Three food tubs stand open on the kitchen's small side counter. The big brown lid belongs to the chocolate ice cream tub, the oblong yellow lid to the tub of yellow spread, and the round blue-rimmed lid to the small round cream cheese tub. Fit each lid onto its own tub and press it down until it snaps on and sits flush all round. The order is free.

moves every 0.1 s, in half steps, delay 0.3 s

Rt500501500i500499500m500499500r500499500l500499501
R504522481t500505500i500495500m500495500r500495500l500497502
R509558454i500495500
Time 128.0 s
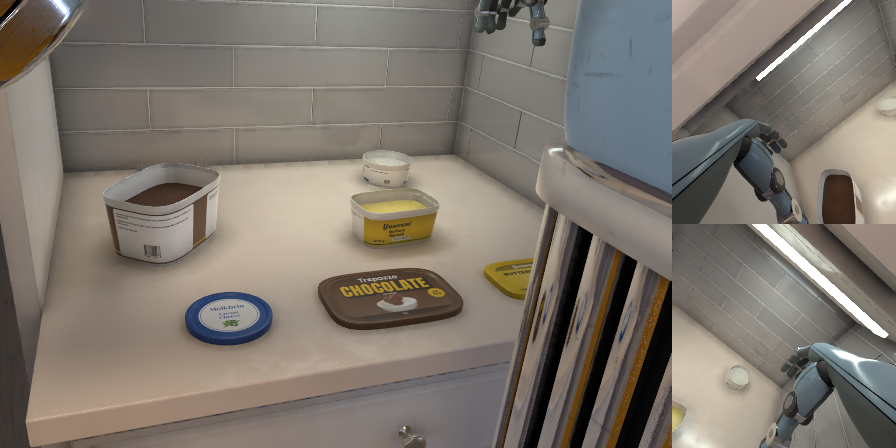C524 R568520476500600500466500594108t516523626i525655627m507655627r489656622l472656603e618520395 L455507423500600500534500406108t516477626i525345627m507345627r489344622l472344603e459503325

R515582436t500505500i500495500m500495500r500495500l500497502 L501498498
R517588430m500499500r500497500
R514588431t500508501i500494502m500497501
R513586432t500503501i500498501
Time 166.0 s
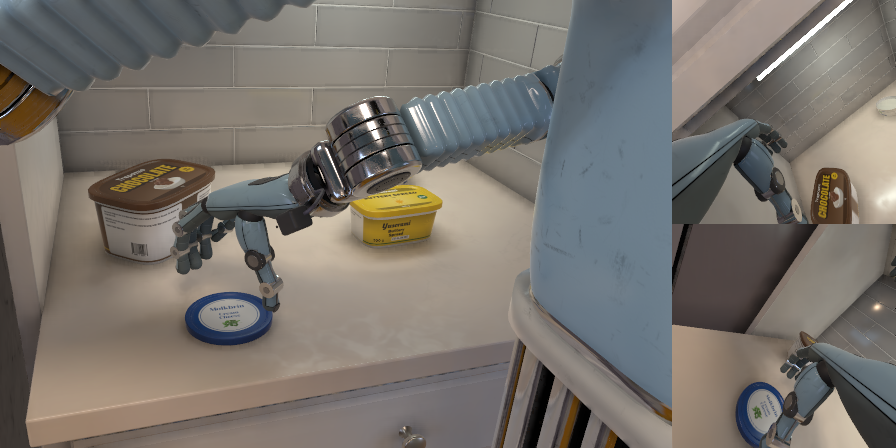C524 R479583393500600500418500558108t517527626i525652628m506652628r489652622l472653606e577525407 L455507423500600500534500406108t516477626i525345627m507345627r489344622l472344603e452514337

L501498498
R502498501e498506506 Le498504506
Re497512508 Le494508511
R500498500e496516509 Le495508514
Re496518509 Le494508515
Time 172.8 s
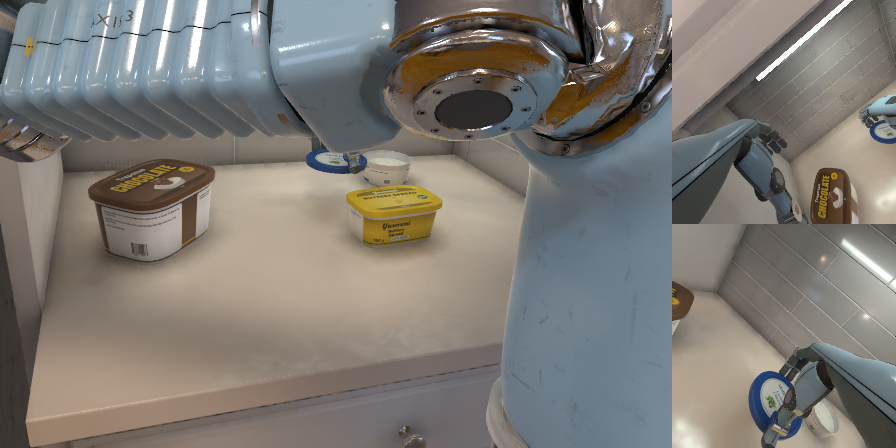C524 R509571481501600499454501589096t516530628i525643627m507642627r489637622l473639606e601525430 L455507423500600500534500406108t516477626i525345627m507345627r489344622l472344603e448521348

R558496593501516498500
R558494589500516500500e486480502
R552496574502512501500e485484504
R541496556503510500500e484488501
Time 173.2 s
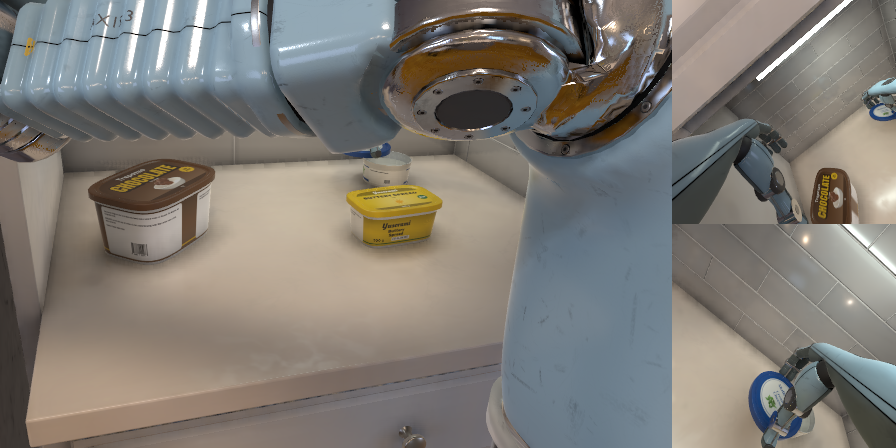C524 R520571502500600499467501594096t516530628i525643627m507642627r489637622l473639606e600523431 L455507423500600500534500406108t516477626i525345627m507345627r489344622l472344603e448521348

R521498528
R506498509
hold
hold
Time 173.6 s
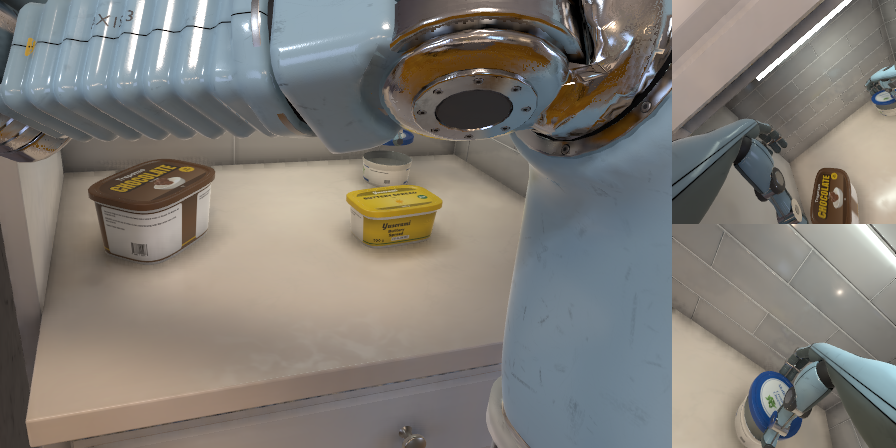C524 R532570519500600498476502597096t516530628i525643627m507642627r489637622l473639606e597519431 L455507424500600500534500406108t516477626i525345627m507345627r489344622l472344603e448521348

hold
hold
R500514493509500502500
R500528487515500504500
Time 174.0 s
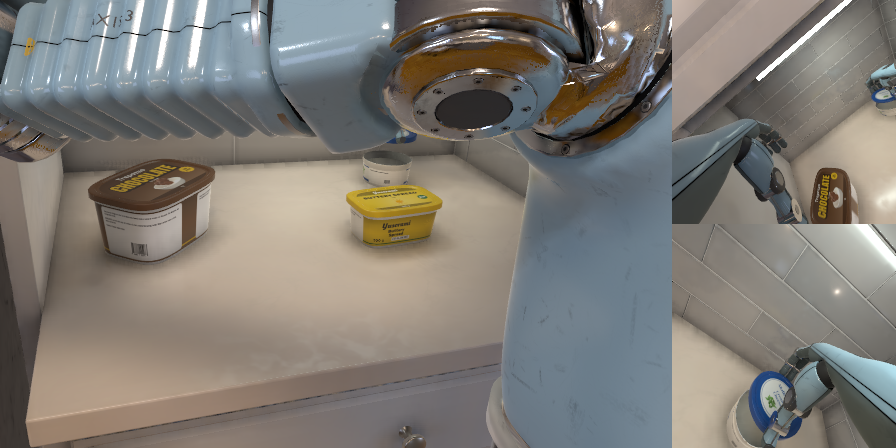C524 R532570520500600499477501597096t516530628i525643627m507642627r489637622l473639606e597519431 L455507423500600500534500406108t516477626i525345627m507345627r489344622l472344603e448521348

R502534487516500505500
R502532491513498502500
R501528496506498502500
R500520497502500501500
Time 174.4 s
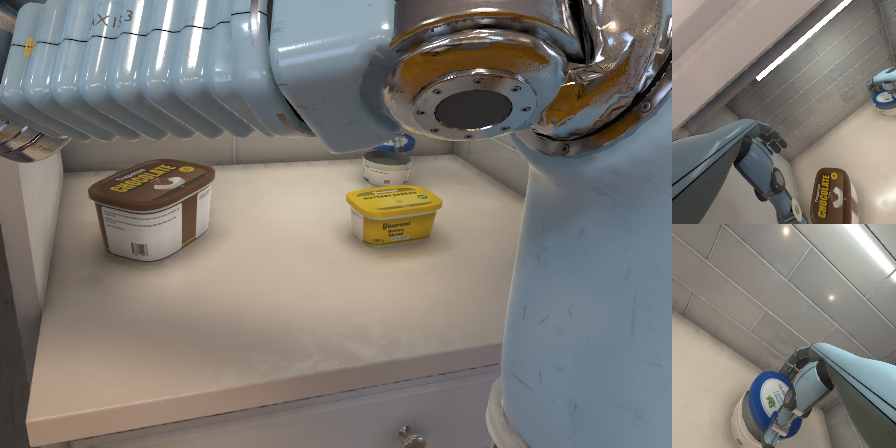C524 R532574519499600506477494597096t516530628i525643627m507642627r489637622l473639606e600522431 L455507423500600500534500406108t516477626i525345627m507345627r489344622l472344603e448521348

R500512500
R500510500
R500506503
R501502506
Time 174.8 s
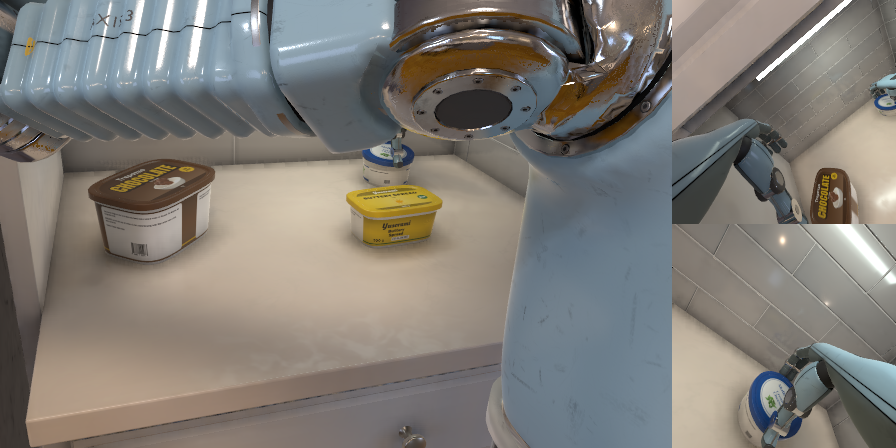C524 R532579518498599511476489597096t516530628i525643627m507642627r489637622l473639606e602527430 L455507424500600500534500406108t516477626i525345627m507345627r489344622l472344603e448521348

R498500509496500499500
R498502509494500498500
R497504508490500497500
R499506504488500496500
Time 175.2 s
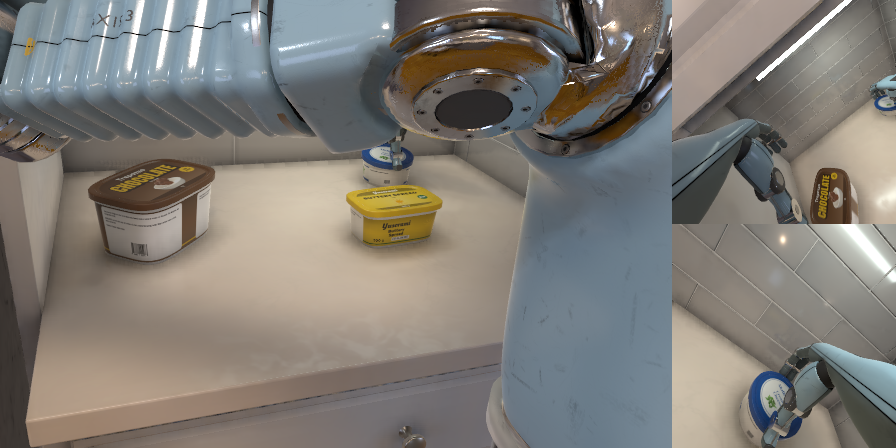C524 R532581519498599510476490597096t516530628i525643627m507642627r489637622l473639606e601528429 L455507423500600500534500406108t516477626i525345627m507345627r489344622l472344603e448521348

R500506503490500497500
R499506502491500498500
R500504500
hold
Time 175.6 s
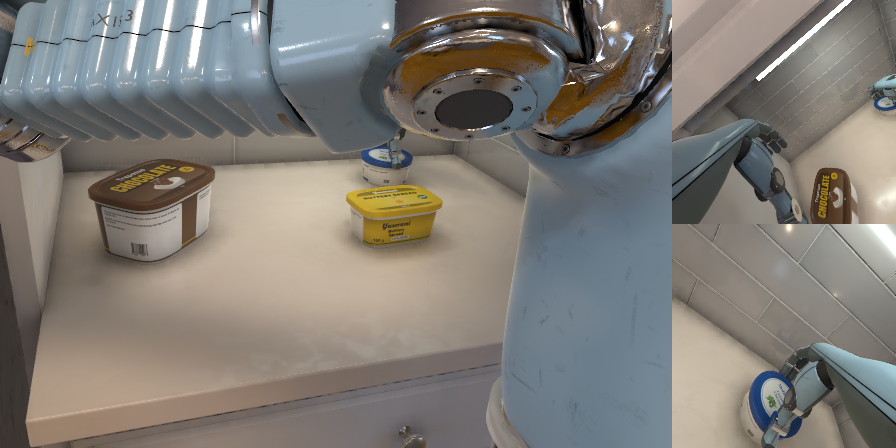C524 R532581520500600502476498597096t516530628i525643627m507642627r489637622l473639606e595525429 L455507423500600500534500406108t516477626i525345627m507345627r489344622l472344603e448521348

hold
Rt500501501i500499500m500499500
Rt499500500i500500501m500500501
Rt500499501i500502500m500502500r500502500l500502500
Rt500496498i500504500m500504500r500505500l500505500
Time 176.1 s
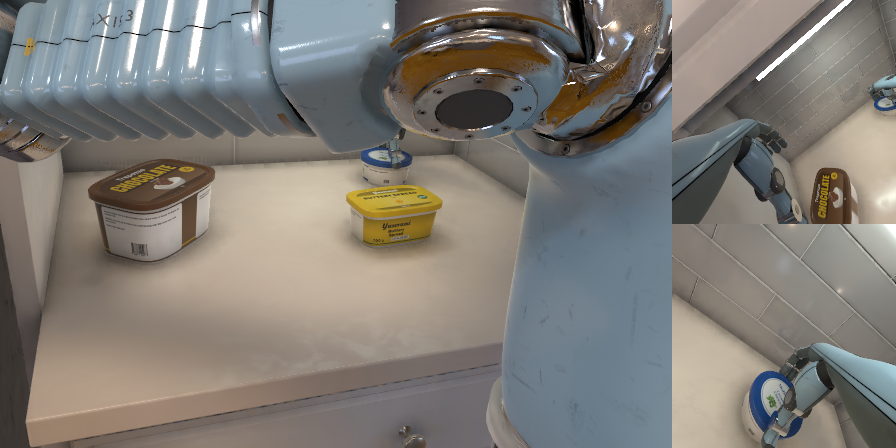C524 R532582520500600499476501597096t516530628i525643627m507643627r489637622l473639606e592524429 L455507423500600500534500406108t516477626i525345627m507345627r489344622l472344603e448521348

Rt501492498i500508500m500509500r500513500l500510501
R500500500500500500500m500507500r500513500l500512499
Rr500509500
hold
Rt500501500
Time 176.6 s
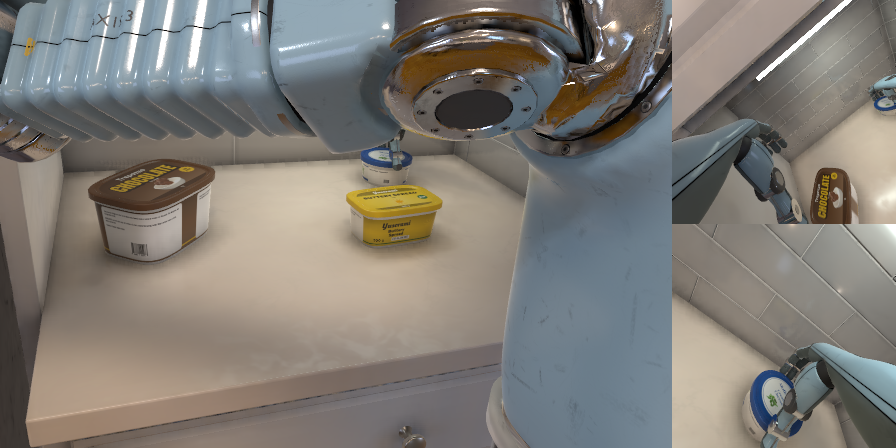C524 R532582520500600499476501597106t516525627i525648628m507648627r489643623l472646606e593524429 L455507423500600500534500406108t516477626i525345627m507345627r489344622l472344603e448521348

hold
Rt500503500
Rt500501500i500498500m500499500
Rt500504501i500495501m500497500
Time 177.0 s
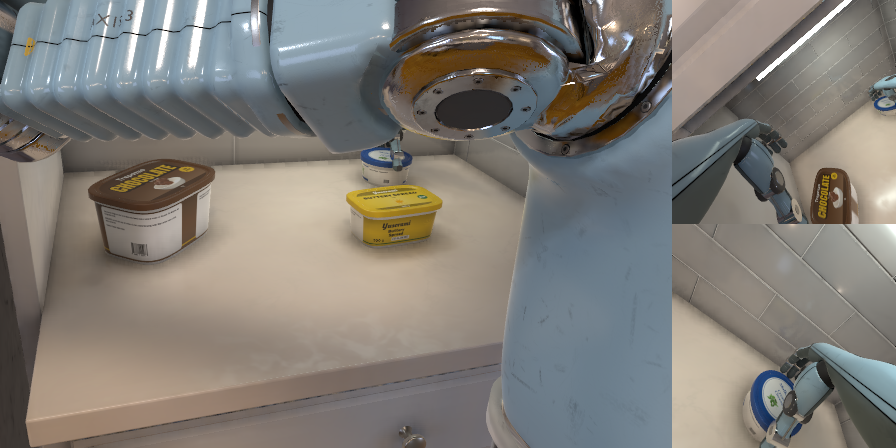C524 R532582520501600499476501597108t516523627i525652628m507652627r489652623l472654605e592524429 L455507423500600500534500406108t516477626i525345627m507345627r489344622l472344603e448521348

Rt500501500i500499500m500499500
Rt500501500i500502500m500501500
R502496501
R502494501
R501490498
R500486497
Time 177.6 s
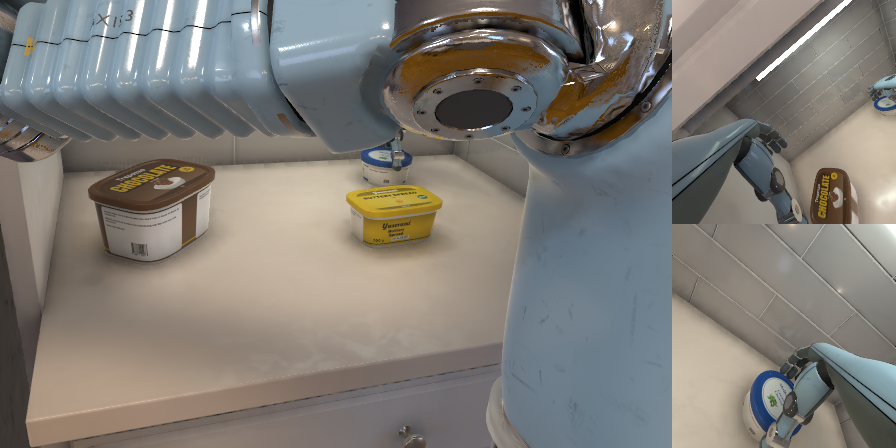C524 R532582520501600499476501597106t516527627i525649628m507650627r489652623l472654605e592524429 L455507423500600500534500406108t516477626i525345627m507345627r489344622l472344603e448521348

R501478498
R499478482501508498500
R498484453503522492500
R497496430506532489500e509504502
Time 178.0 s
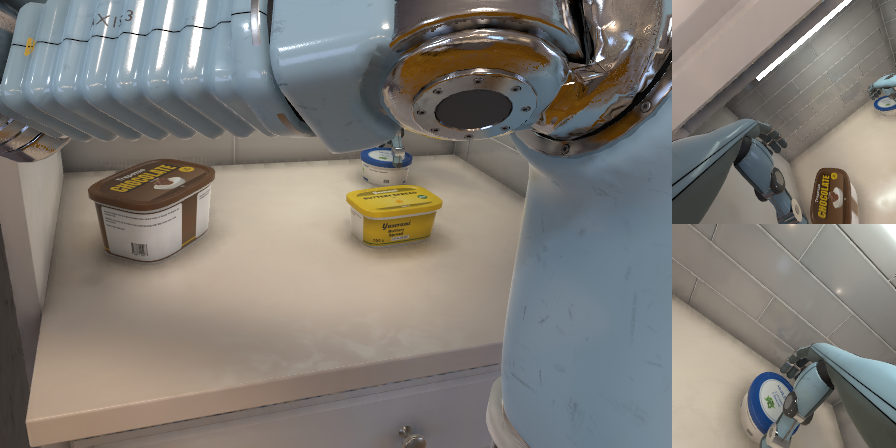C524 R532581520501600499476501597108t516527627i525651628m507651627r489652623l472654605e593524429 L455507423500600500534500406108t516477626i525345627m507345627r489344622l472344603e448521348

R495506424508534489500e492508497
R497516440506526492500
R498520469501512496500
R500524490498504499500
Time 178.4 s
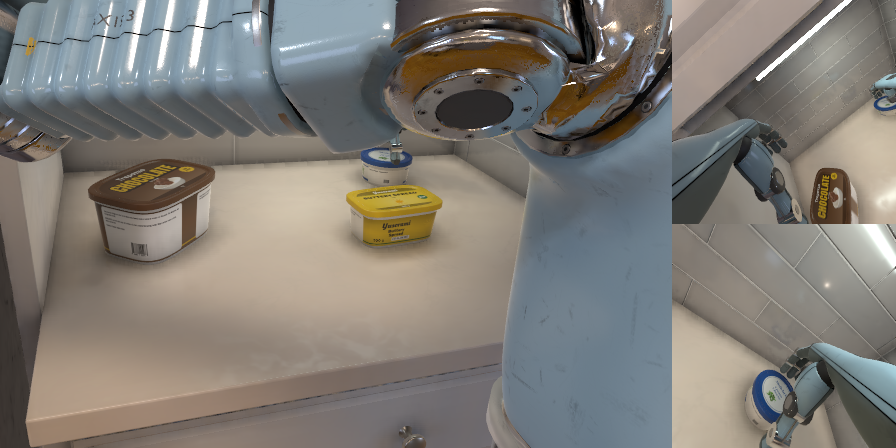C524 R532577512505600501490499600108t516527627i525651628m507651627r489652623l472654605e596524430 L455507424500600500534500406108t516477626i525345627m507345627r489344622l472344603e448521348

R502524497
R502528494498500499500
R502536494
R504542495
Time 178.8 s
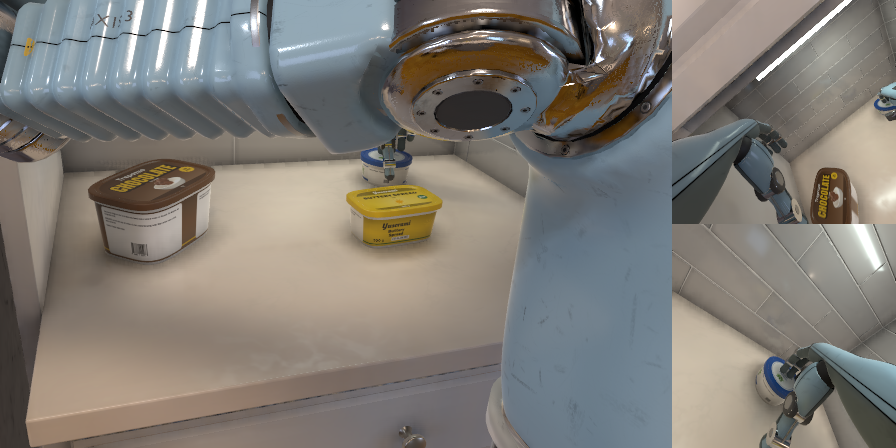C524 R531580504508600504502496600108t516527627i525652628m507651627r489652623l472654605e594526429 L455507423500600500534500406108t516477626i525345627m507345627r489344622l472344603e448521348

R504546495i501497501m500498501 L499502504
R502546497
R504544498i501495502m501496502
Ri502494503m501496503
